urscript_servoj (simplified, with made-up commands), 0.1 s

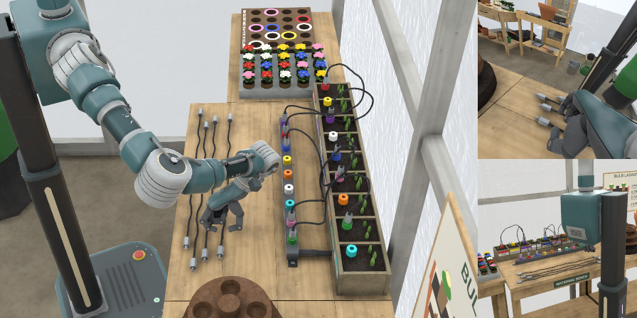R joints 34 71 -62 95 86 -105 -125, 286 -420 51, -15 -34 -93, -91 42 -1, 14, tips 17 27 106, 17 68 108, 6 43 75, -10 40 66, -21 40 60. Torso joints 763. Base. Camera -40 -1353 1192, 28 69 -67, 92 -40 -3
servoj([0.6018, 1.2396, -1.0837, 1.6526, 1.4970, -1.8390, -2.1852])
rq_move(218)
set_thumb([0.017, 0.027, 0.106])
set_index([0.017, 0.068, 0.108])
set_middle([0.006, 0.043, 0.075])
set_ring([-0.010, 0.040, 0.066])
set_little([-0.021, 0.040, 0.060])
set_torso([0.763])
set_base([0.000, 0.000, 0.0000])

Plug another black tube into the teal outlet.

servoj([0.5919, 1.2401, -1.0796, 1.6310, 1.5139, -1.8232, -2.1735])
set_thumb([0.017, 0.026, 0.106])
set_index([0.017, 0.067, 0.107])
set_middle([0.006, 0.044, 0.074])
set_little([-0.021, 0.040, 0.059])
set_base([0.000, 0.000, 0.0001])
